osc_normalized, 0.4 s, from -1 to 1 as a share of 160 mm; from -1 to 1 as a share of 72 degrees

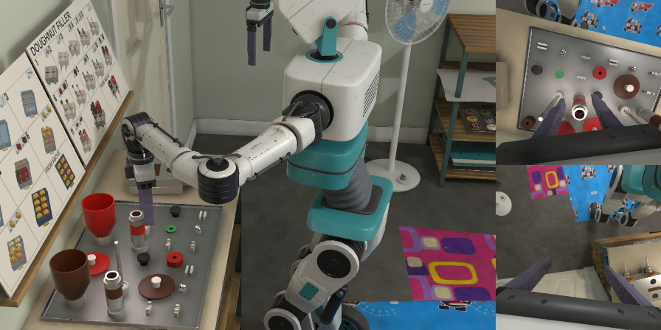R 381 -336 298, 0 0 -100, 0 100 0, 128. L 414 402 120, -1 -1 -100, -62 79 0, 64. Base. Camera -351 1618 1128, 31 -79 -52, -93 -37 1

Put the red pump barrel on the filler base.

[0.000, 0.000, 0.000, 0.000, 0.000, 0.000, -1.00, 0.121, 0.084, -0.027, 0.002, -0.003, 0.018, 0.00, 0.000, 0.000, 0.000]
